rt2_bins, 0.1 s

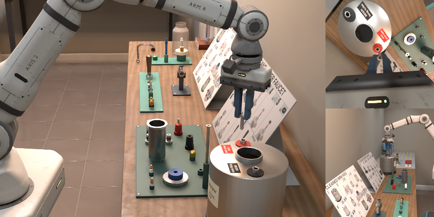R 642 135 1073, 0 0 -100, -91 42 0, 13. Camera 546 -947 1556, -8 91 -40, 100 10 1

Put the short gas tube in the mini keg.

0 129 127 125 128 128 128 233
